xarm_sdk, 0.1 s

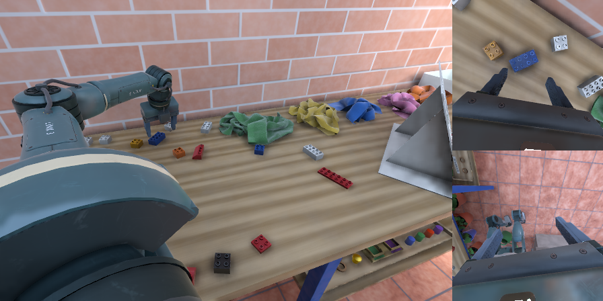R 330 -301 278, 0 0 -100, 0 -100 0, 110. L 303 767 61, 2 34 -94, 100 -4 1, 79. Base. Head 54 34. Camera 81 71 445, 49 67 -57, 81 -59 0
right.set_servo_cartesian([329.8, -301.2, 277.9, -180.0, 0.0, -0.1])
right.set_gripper_position(850)
left.set_servo_cartesian([303.1, 767.1, 61.4, 179.7, -19.6, 87.7])
left.set_gripper_position(612)
base.move(0.0, 0.0, 0.0)
head.move(53.9, 34.4)

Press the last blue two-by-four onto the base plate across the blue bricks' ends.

right.set_servo_cartesian([329.8, -301.2, 277.8, -180.0, 0.0, -0.1])
left.set_servo_cartesian([300.2, 775.8, 62.4, 179.7, -19.6, 96.9])
base.move(-0.1, 0.1, 0.0)
